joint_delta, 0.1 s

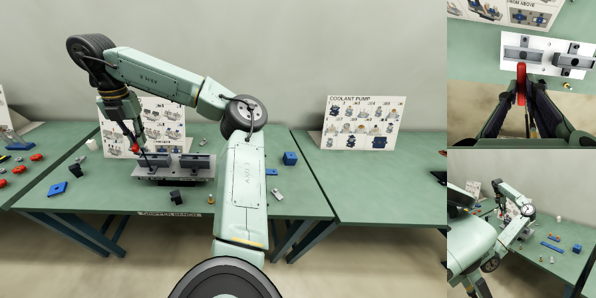R joints 12 110 -70 89 -69 109 78, 624 296 237, 0 0 -100, 12 -99 0, 15. Torso joints 620. Base. Head 1 41. Camera 241 2 538, 76 2 -65, 2 -100 0

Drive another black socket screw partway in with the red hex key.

R498497503499497503231485 B500500500
